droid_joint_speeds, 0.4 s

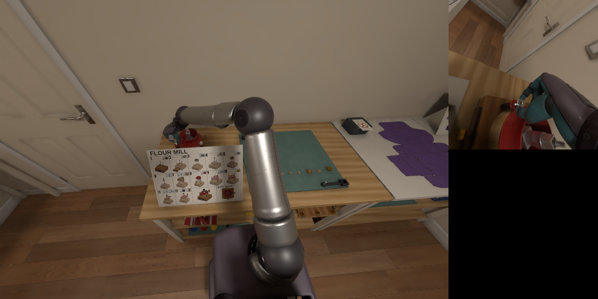R joints -11 48 30 73 -7 29 -40, 601 371 167, 13 -5 -99, 37 93 0, 6, tips 15 32 125, 15 62 126, 6 45 65, -10 42 57, -22 41 52. Torso joints 727. Base. Camera 20 149 758, 65 -5 -76, -8 -100 0

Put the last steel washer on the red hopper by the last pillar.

[0.01, 0.04, 0.01, 0.01, 0.00, -0.04, -0.02, 1.00, 0.000, 0.000, 0.000, 0.000, 0.000, 0.000, 0.000, 0.000, 0.000, 0.000, 0.000, 0.000, 0.000, 0.000, 0.000, 0.000, 0.000, 0.000, 0.000]
